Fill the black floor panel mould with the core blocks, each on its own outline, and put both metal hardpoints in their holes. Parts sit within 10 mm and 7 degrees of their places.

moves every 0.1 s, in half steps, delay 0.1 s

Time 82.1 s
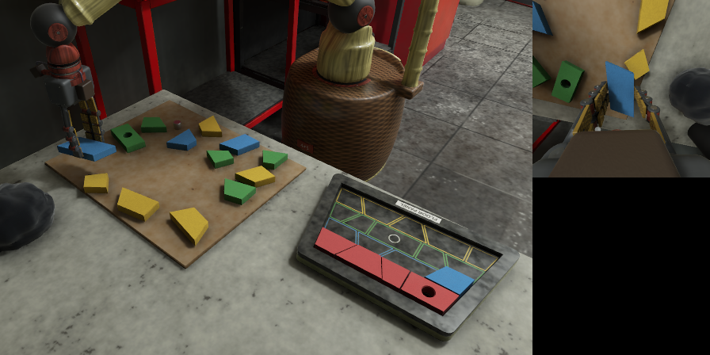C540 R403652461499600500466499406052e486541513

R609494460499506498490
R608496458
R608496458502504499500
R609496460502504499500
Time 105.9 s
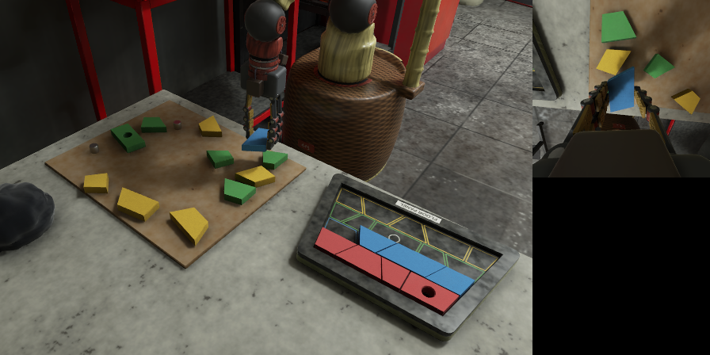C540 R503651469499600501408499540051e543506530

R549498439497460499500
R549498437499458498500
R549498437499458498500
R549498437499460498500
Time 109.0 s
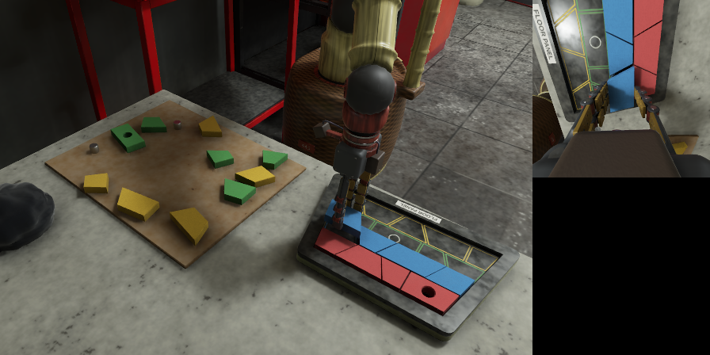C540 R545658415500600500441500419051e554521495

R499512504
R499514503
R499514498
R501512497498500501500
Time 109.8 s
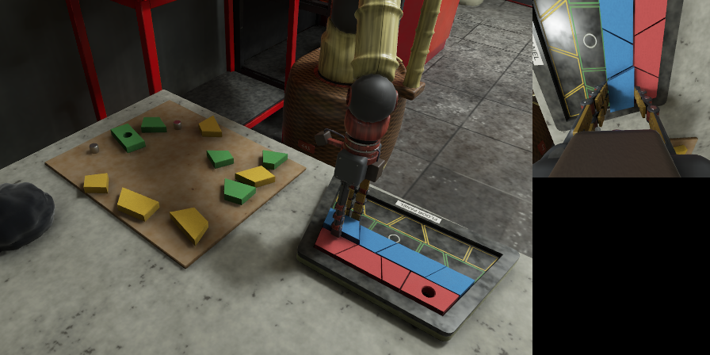C540 R545664414494599491443489419051e556522496

R500502506483500512500
R501502504486500509510
R501500504493500504508
hold
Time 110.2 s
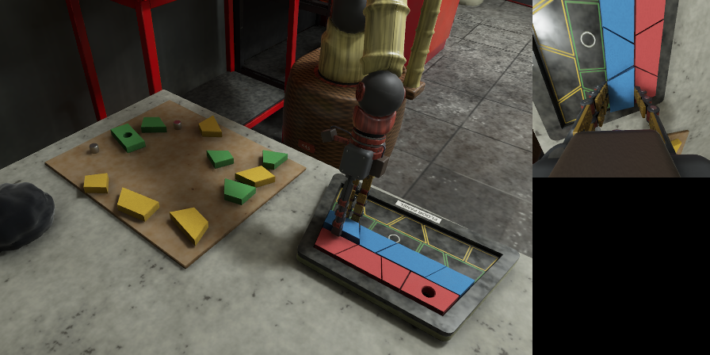C540 R545665415487597482444478420051e558521500

hold
hold
hold
R501494502
R501486502
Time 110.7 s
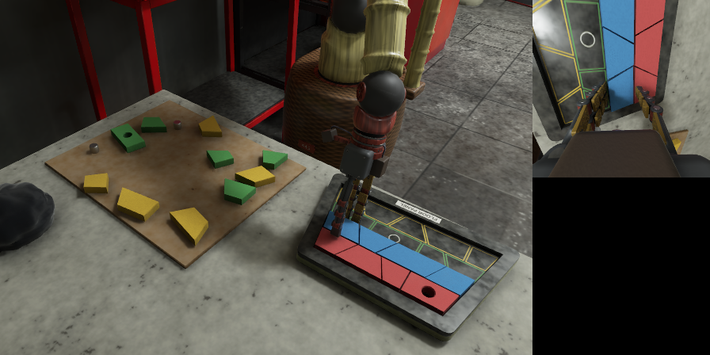C540 R545665415487598482444478420059e558520500

R499474504
R487456511502498499500
R468444519504496499500
R441448530505494496500
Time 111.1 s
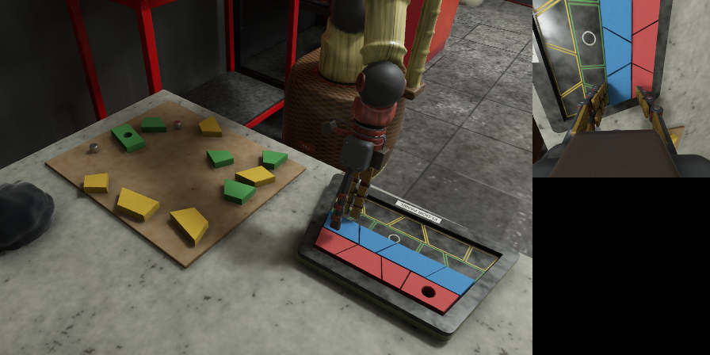C540 R542658417488598483445479419059e557517504

R419464542507492496500
R404480549509492495500
R402490547507492496500
R403496549508492497500
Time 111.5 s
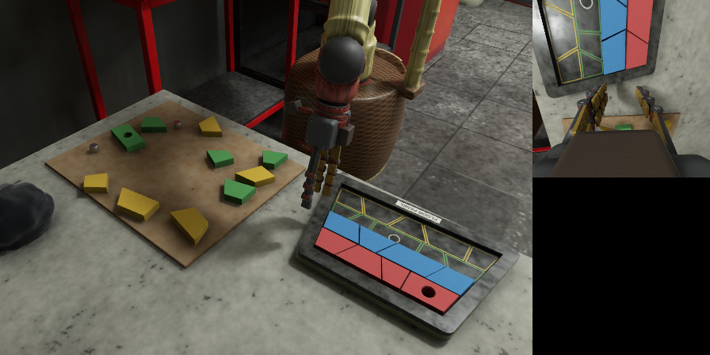C540 R524653425493599487449485415059e549513510

R403498551509492497500
R403502551509492497500
R403506549508492497500
R406512548508490497500
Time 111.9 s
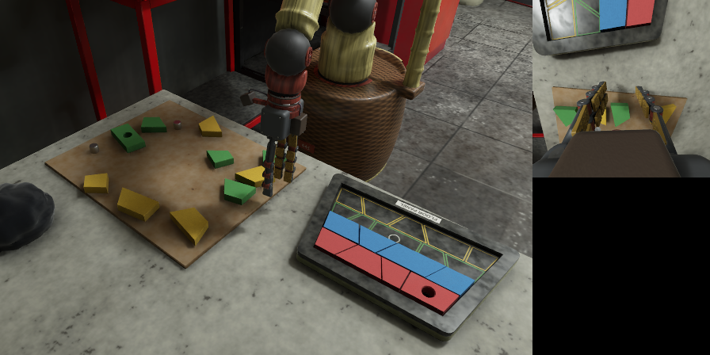C540 R504654435497600492454492412059e539514512

R411516544508492499500
R425522540510492499500
R442524530508492499500
R463520521506494500500
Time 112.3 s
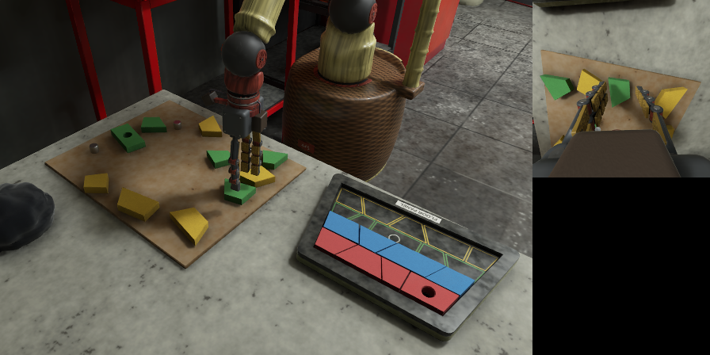C540 R488658443500600498459498409059e530517510

R479514513504496501500
R492504507
hold
hold
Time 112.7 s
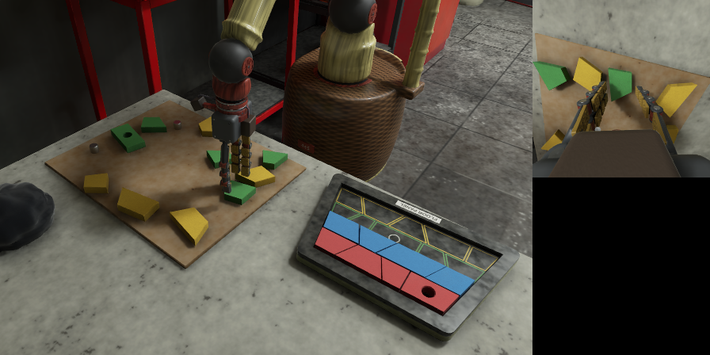C540 R486661445500600500461500408059e528519509

R499506503
R497518503
R497528505
R499530504
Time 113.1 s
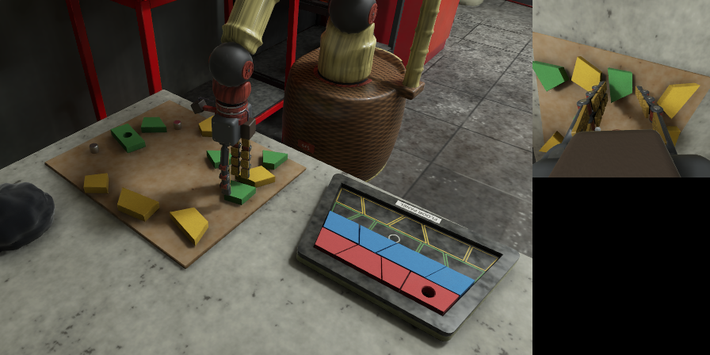C540 R485664445500600500461500408059e527521507

R499524504
R499514503
R501504502
hold
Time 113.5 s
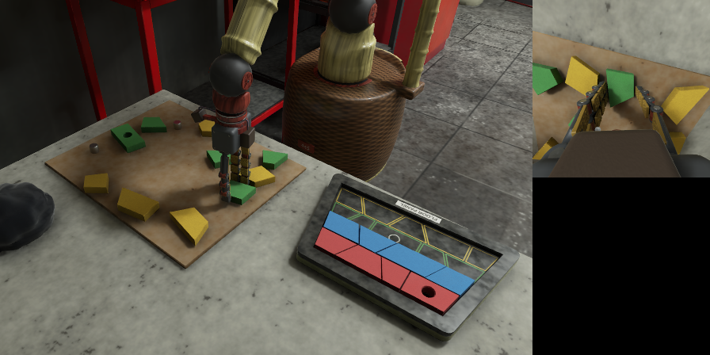C540 R485668445500600500461500408059e526523506

hold
R499498503500500500486
hold
hold
hold
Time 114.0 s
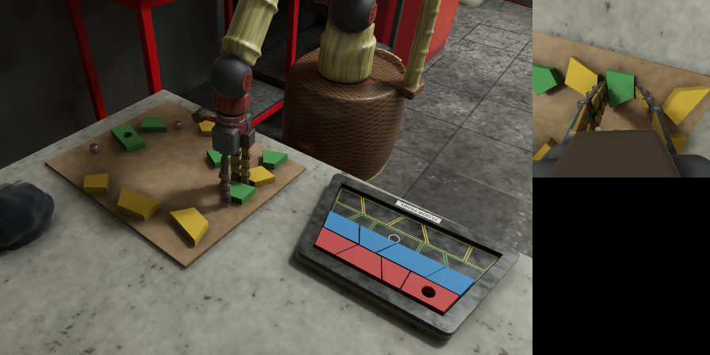C540 R485669445500600500461500408059e525523505

hold
hold
hold
hold
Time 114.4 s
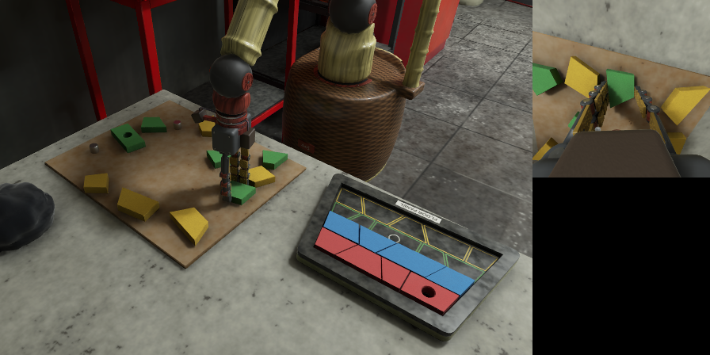C540 R485669445500600500461500408051e525523505

R501494502500500500492
R501484502
R501470502
R506448500
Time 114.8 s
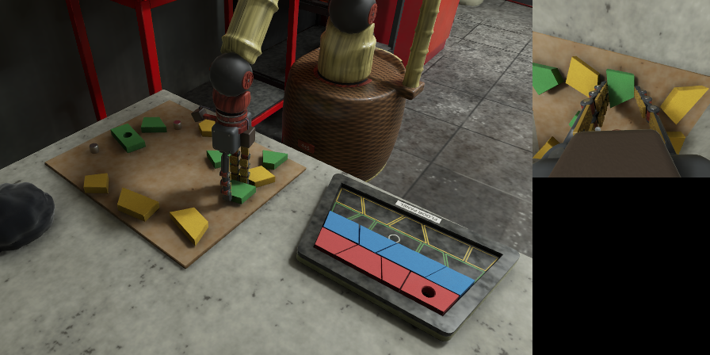C540 R485666445500600500461500408050e526521507

R518430496
R547428482499502498504
R575442466
R596466458500504500500
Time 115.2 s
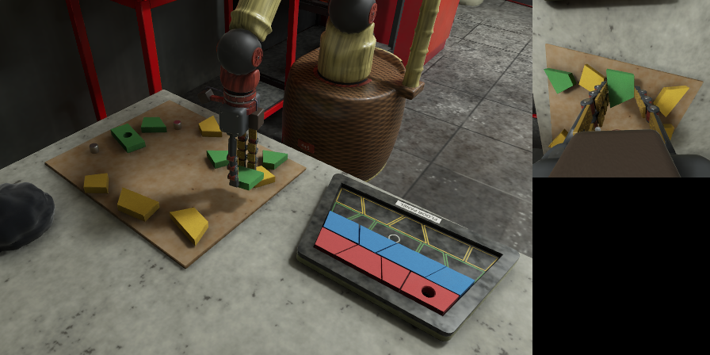C540 R494653441500600500460500408050e534515511

R601482454500506500500
R603494455499506498500
R601496456499504496500
R601498456499504498500
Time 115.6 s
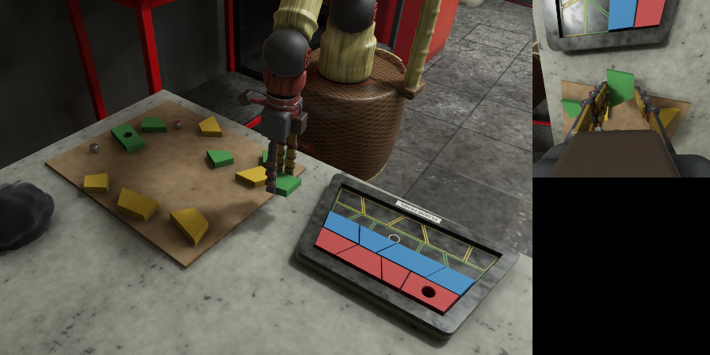C540 R515651431499600501457500410051e543515507

R602496453499506498500
R604496453499506498500
R603496455497506497500
R603498455497506499500
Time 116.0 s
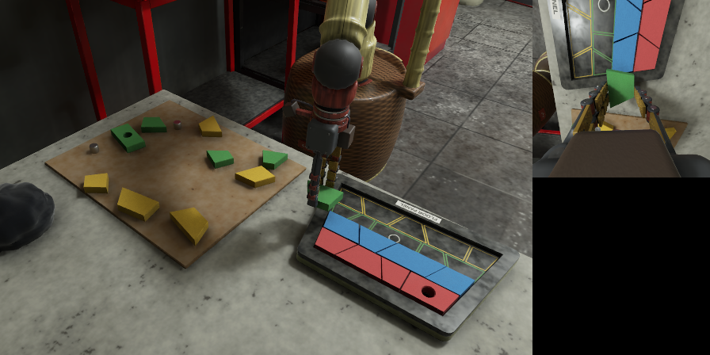C540 R537651421499600501453500412051e552516502

R601498456499506498500
R603498455499504498500
R603498455499504496500
R603496455497506499500
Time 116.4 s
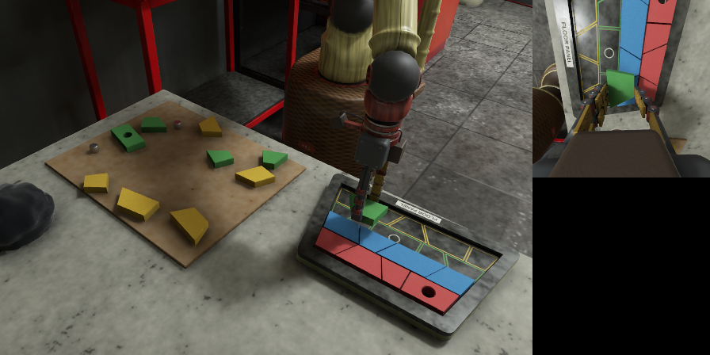C540 R558651411499600501450500414051e560519496

R601498456499506498500
R603500455499506498500
R601502454
R599506456497504499500
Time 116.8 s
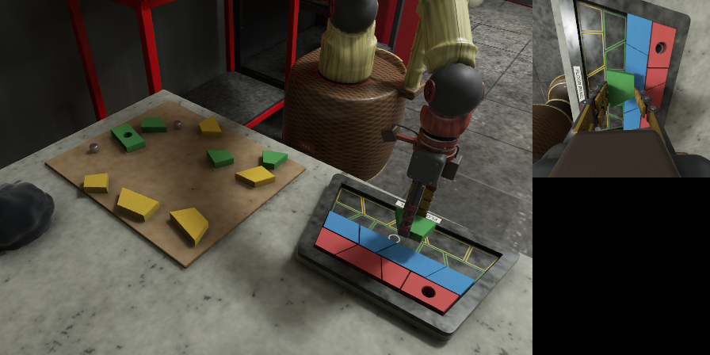C540 R579652401499600501446500416051e570525489

R596512460497506499500
R583518466499506498500
R565520472499506498500
R540518482
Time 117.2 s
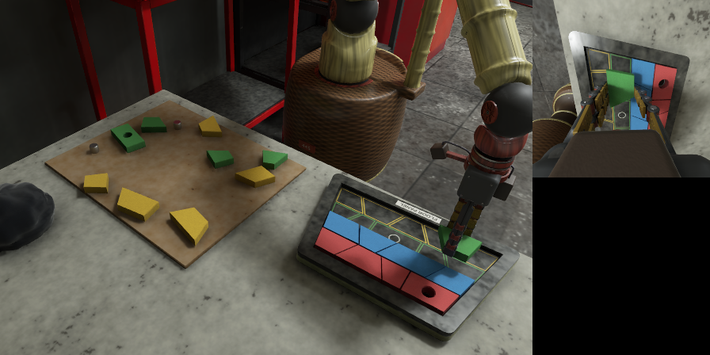C540 R597656394499600501443500418051e578532482

R523512492497502499500
R510504499
hold
hold
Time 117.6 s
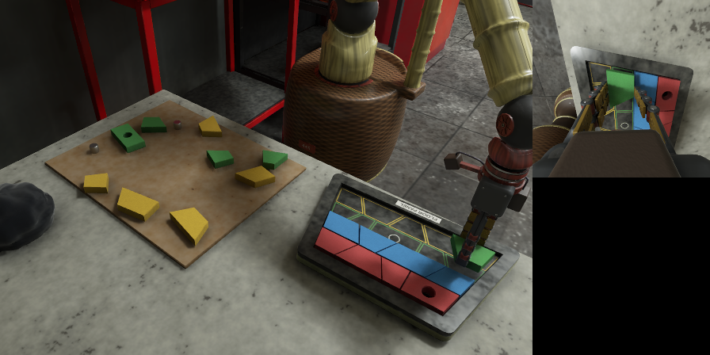C540 R600658392500600500442500418051e580534481

hold
R498500501
R498506501
R499512503
R499516503
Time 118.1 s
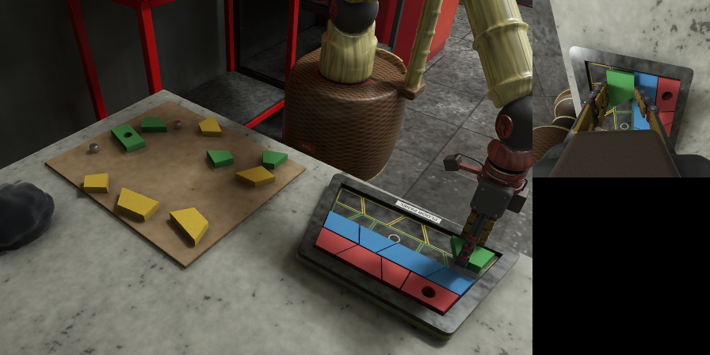C540 R600660392500600500442500418051e580535480

R496514501
R494510500498500501500
R496506501491500505500
R502504506484500509500
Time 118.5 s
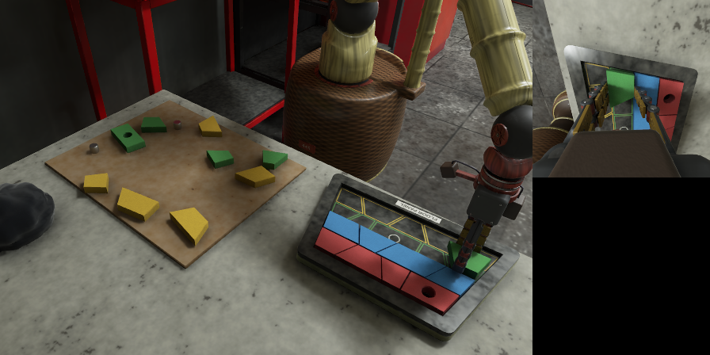C540 R599663391499600499442499419051e580536480

R504502507481500513500
R506500504481500513500
R503504503485500511500
R501502504487502511510
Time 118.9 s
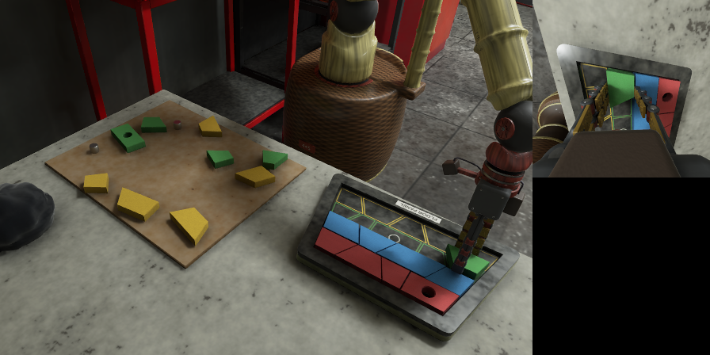C540 R600664392491599487443484420051e584533484

R501500504492500507509
hold
hold
hold
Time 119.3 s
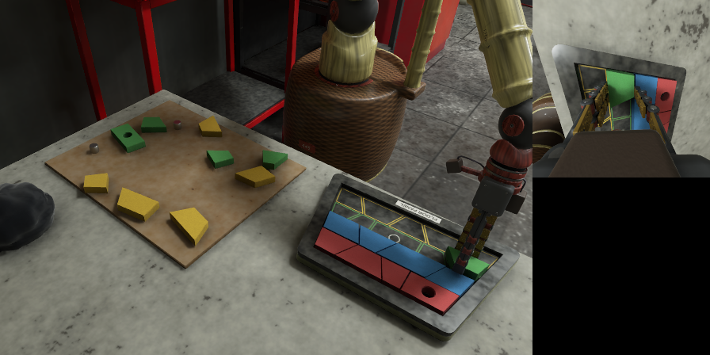C540 R600665392487597482444478421051e585533485

hold
R499494504
R499484504
R497472505499502498500
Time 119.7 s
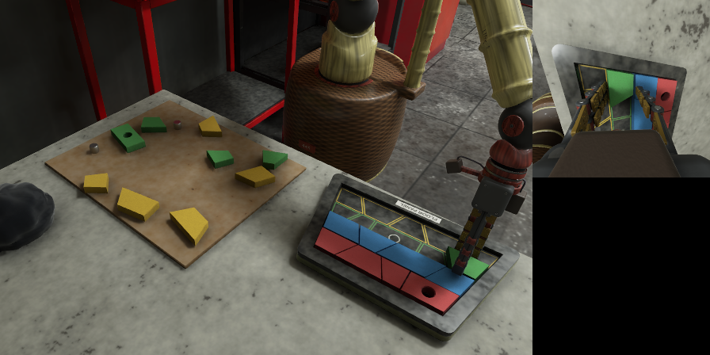C540 R600665392487597482444478421060e585532486

R483452512499510498500
R465442527500518500500
R439446544502526499500
R418464559503532497500
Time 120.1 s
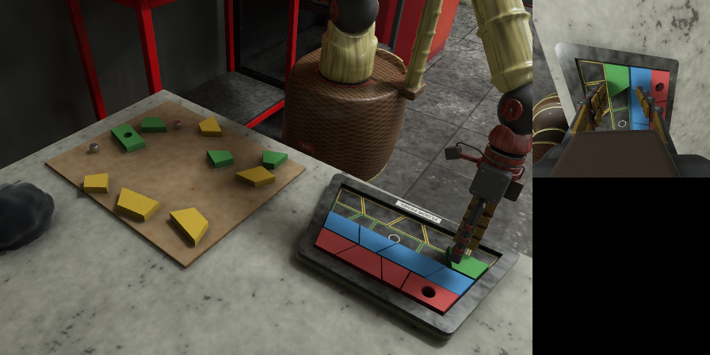C540 R595656396486598483437478426060e580525492

R408482564503536497500
R406492567504536499500
R406498567504536499500
R406496565501536497500
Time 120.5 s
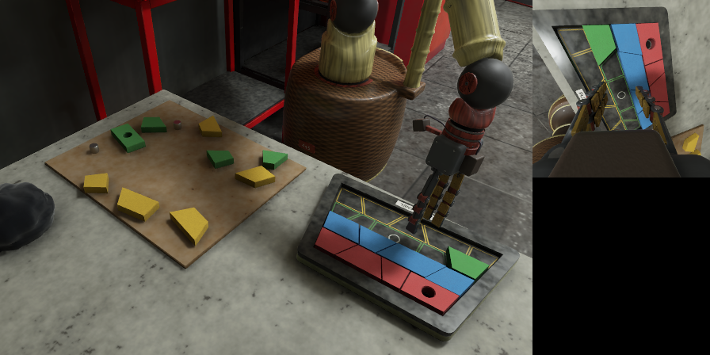C540 R576653409485598489420481443060e572519500

R404498568503536497500
R404496568504536499500
R406496567502536499500
R406498567502536499500
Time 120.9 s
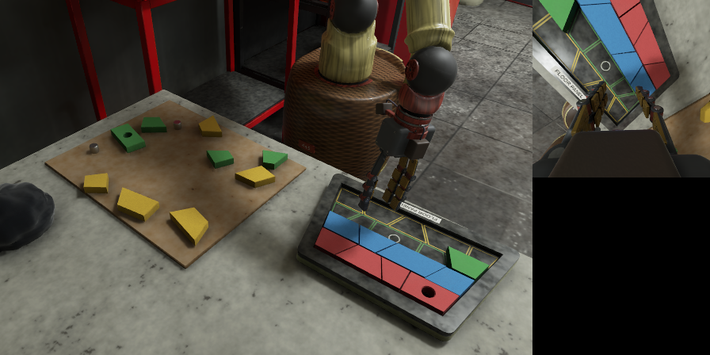C540 R557653422485599494407484466060e563514507

R406498567501536497500
R404496568501536497500
R404496568501536497500
R406498567501536497500
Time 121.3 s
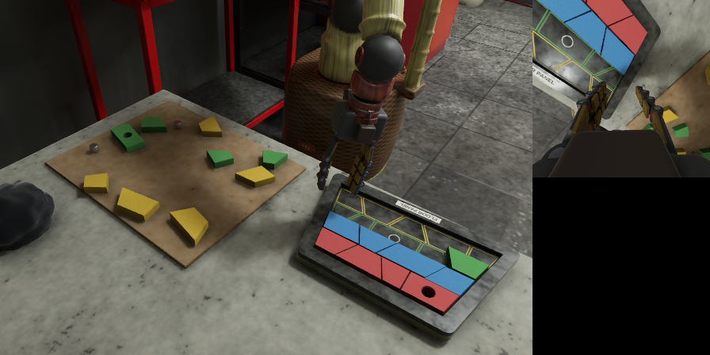C540 R537653436486599498401486491060e555511514

R406498567502536499500
R406496567502536499500
R406496565501536497500
R404496566499536498500
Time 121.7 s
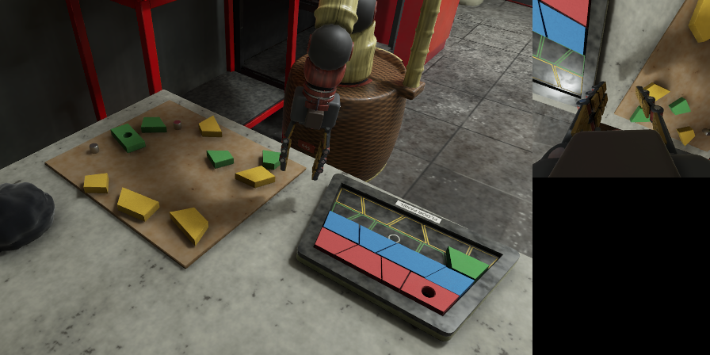C540 R518653449489599502402489517060e548510520

R404498566499536498500
R406496567500536500500
R406496567500536500500
R404496566500534500500
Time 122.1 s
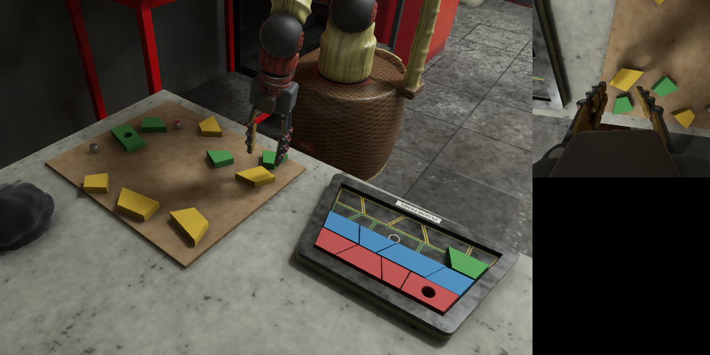C540 R499653463492600504409491541060e540509525

R404498566499534498500
R404498566499536498500
R404496566500536500500
R404496566500536500500
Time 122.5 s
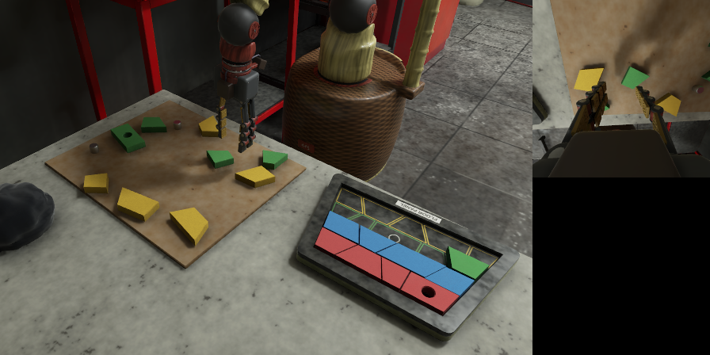C540 R479653476495600504423494563060e532510529

R404496568498536501500
R404498568498536501500
R404498566498536501500
R404498566498536501500
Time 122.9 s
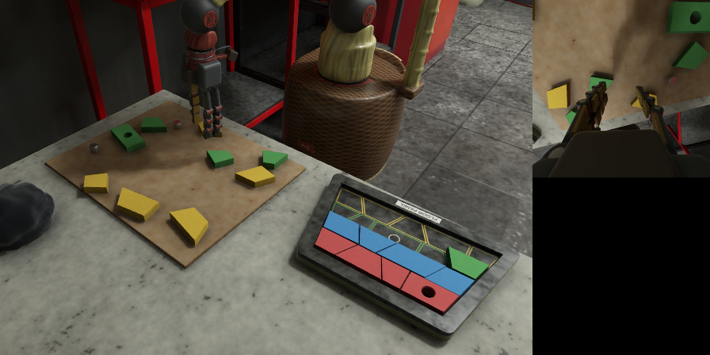C540 R460653490498600504442496581060e522512533

R406500565498534501500
R406504565498534501500
R407510563498536501500
R411516561498536501500
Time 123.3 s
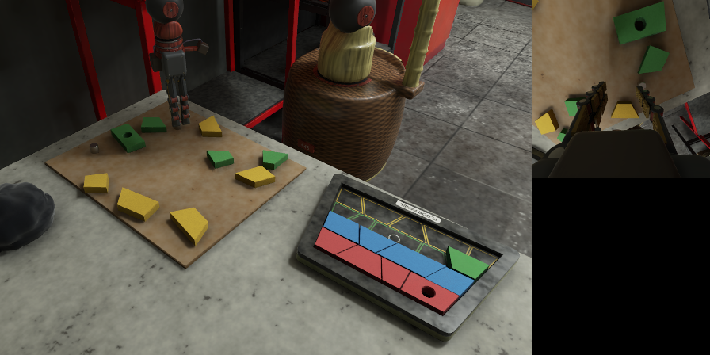C540 R440654503499600502464498593060e510516537

R425522552498534501500
R442524540498530501500
R462520525499524503500
R479514513501516502500
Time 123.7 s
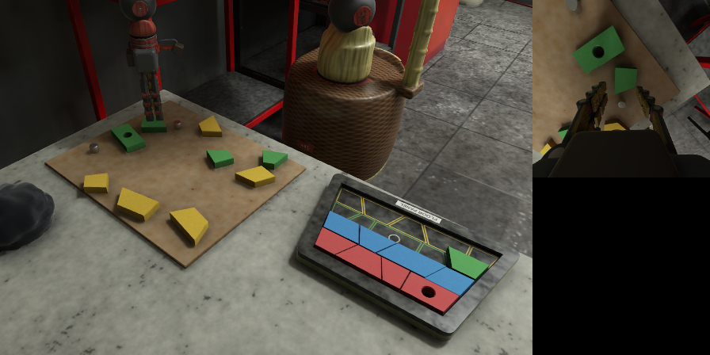C540 R425659513501600500487500599060e500521540

R491504505501508502500
hold
R503496501
hold
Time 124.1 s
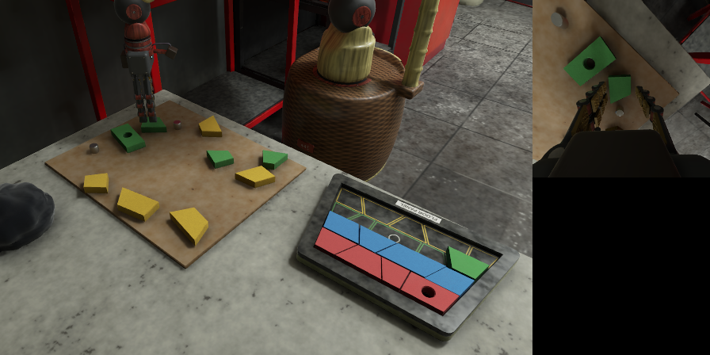C540 R423660514500600500492500600060e499522540

hold
hold
R504498499
R505498496
hold
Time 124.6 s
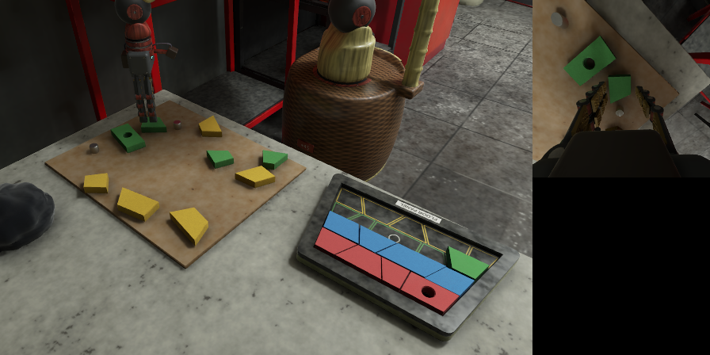C540 R424661514500600500492500600060e499522539

hold
R503496501
hold
R503500501
R503510501
R503522501500502500500
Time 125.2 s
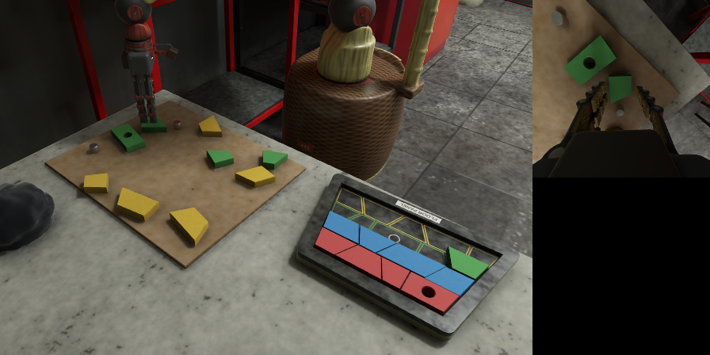C540 R424662514500600500492500600060e499523539

R502530499
R502526499
R504518499
R504508501
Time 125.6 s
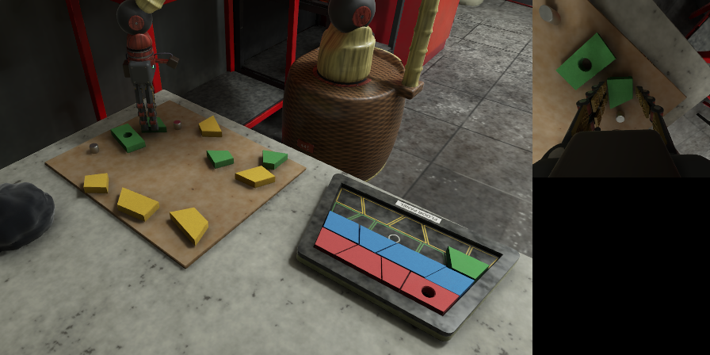C540 R424668514500600500493500600060e496526538

hold
hold
R500496500500500500485
hold
hold
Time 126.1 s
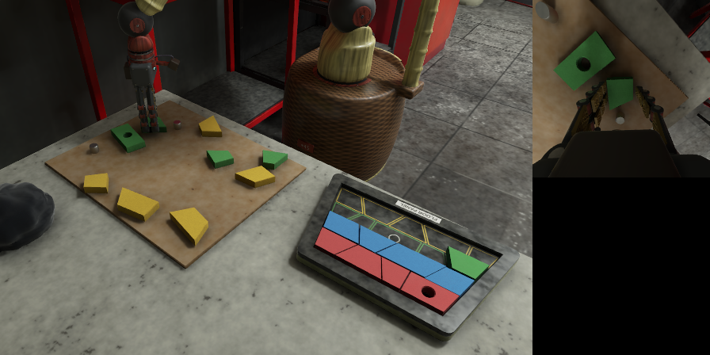C540 R424668514500600500493500600060e496526538

hold
hold
hold
hold
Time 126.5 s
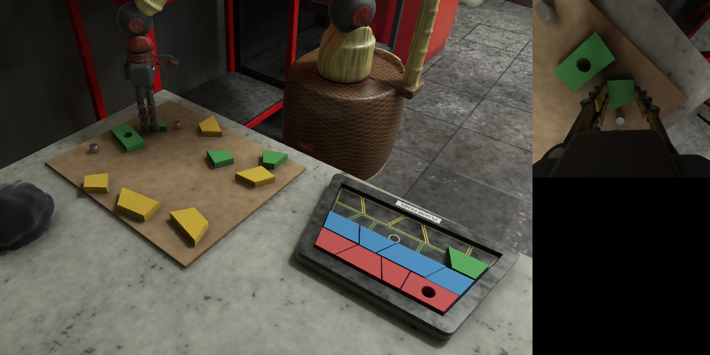C540 R424668514500600500493500600051e496526538

R503496501498500501492
R503494501
R503484501
R504470499
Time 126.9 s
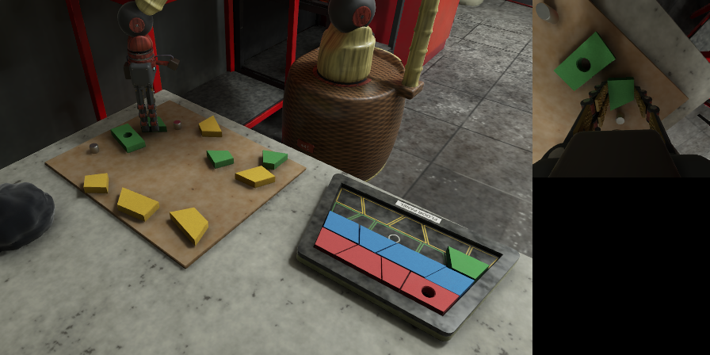C540 R424668514500600499493501600051e496525539

R509446495
R522430489
R547428472502502499504
R573444453502506499500
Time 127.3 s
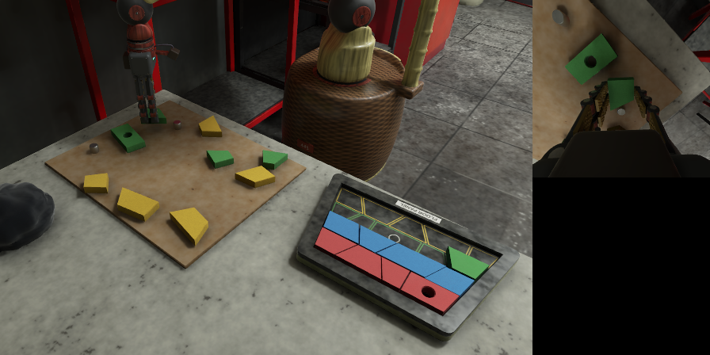C540 R426657512500600499493501600050e504519539

R589466439500508500500
R594482435499510498500
R596494434499510498500
R597498436499512498500
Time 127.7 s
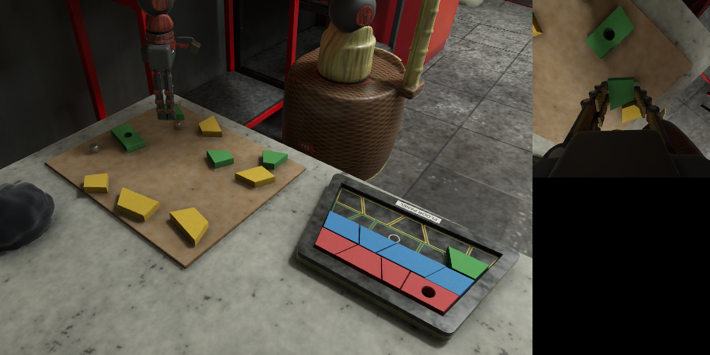C540 R444651500499600501499499600051e517513536

R597498436497512499500
R597496436497512499500
R596498434497512499500
R596500434499510498500
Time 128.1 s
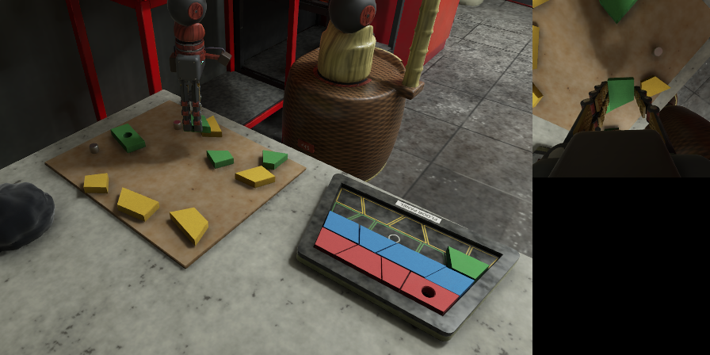C540 R464651487499600501508500600051e527510533

R597500436499510496500
R594498435497512497500
R595498437497512499500
R597498436497512499500
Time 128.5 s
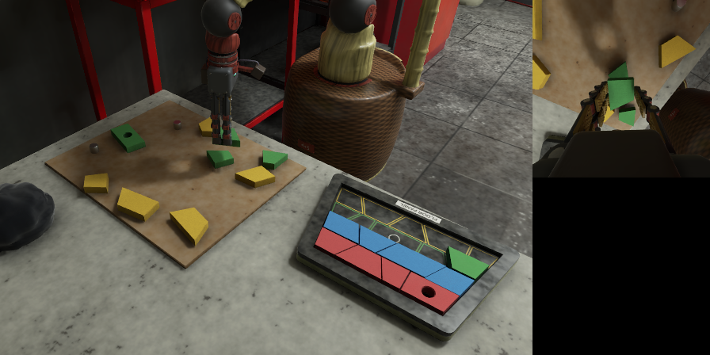C540 R483651473499600500516500599051e535509529

R597498436499512498500
R595498437499512496500
R594498435497510497500
R594498435497510497500
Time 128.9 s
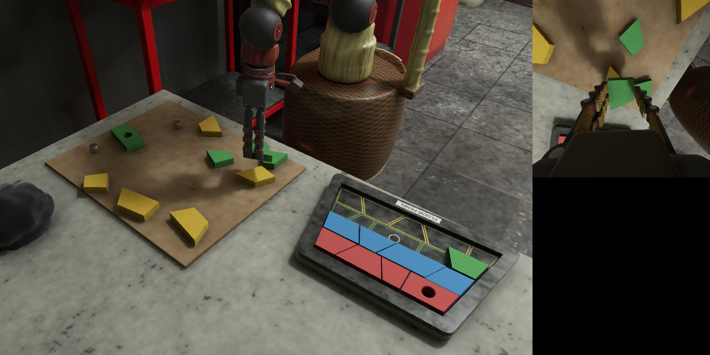C540 R503651460499600501524499597051e542509524

R595496437497512499500
R595496437499512498500
R596498434499512496500
R596498434499512496500
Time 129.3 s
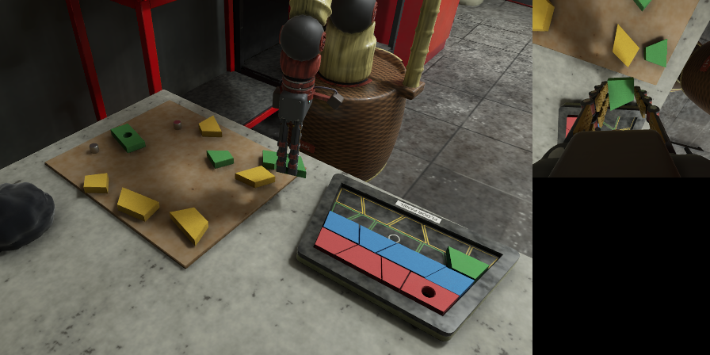C540 R523651446499600501532499595051e549510518

R595498437497512499500
R595498437497510499500
R595498437497510497500
R594496435499512496500
